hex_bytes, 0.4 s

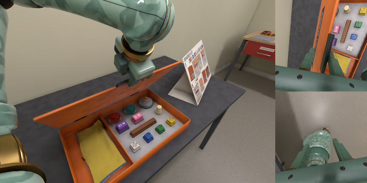R 330 373 -14, -1 100 0, 65 1 -76, 60. L -30 208 341, -21 85 48, 50 51 -70, 34. Base. Head 36 38. Camera 540, 0 61 79, 100 0 0

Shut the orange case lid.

8008008008008008007537FBA9A87789A7F480EB06800800800800800
